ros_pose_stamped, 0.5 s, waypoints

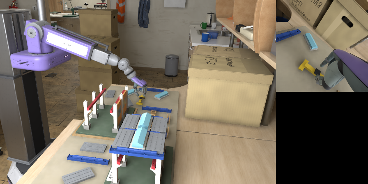R 678 121 60, 0 0 -100, 99 12 0, 13, tips 15 26 122, 15 70 123, 6 36 86, -8 32 78, -18 32 70. Base. Camera 1066 -1262 673, -26 89 -38, 96 29 2
pose: {position: {x: 0.6781, y: 0.1214, z: 0.0599}, orientation: {x: 0.664, y: 0.748, z: 0.000, w: 0.001}}
gripper: {position: 0.0126}
thumb: {thumb_x: 0.0149, thumb_y: 0.0255, thumb_z: 0.1217}
index: {index_x: 0.0153, index_y: 0.0699, index_z: 0.1231}
middle: {middle_x: 0.0063, middle_y: 0.0362, middle_z: 0.0865}
ring: {ring_x: -0.0085, ring_y: 0.0316, ring_z: 0.0783}
little: {little_x: -0.0184, little_y: 0.0323, little_z: 0.0700}
base: {forward: 0.0000, left: 0.0000, turn_left: 0.000}

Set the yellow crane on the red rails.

pose: {position: {x: 0.6781, y: 0.1210, z: 0.0329}, orientation: {x: 0.664, y: 0.748, z: 0.000, w: 0.001}}
gripper: {position: 0.0068}
thumb: {thumb_x: 0.0154, thumb_y: 0.0301, thumb_z: 0.1207}
index: {index_x: 0.0158, index_y: 0.0621, index_z: 0.1221}
middle: {middle_x: 0.0063, middle_y: 0.0361, middle_z: 0.0857}
ring: {ring_x: -0.0084, ring_y: 0.0311, ring_z: 0.0772}
little: {little_x: -0.0180, little_y: 0.0322, little_z: 0.0700}
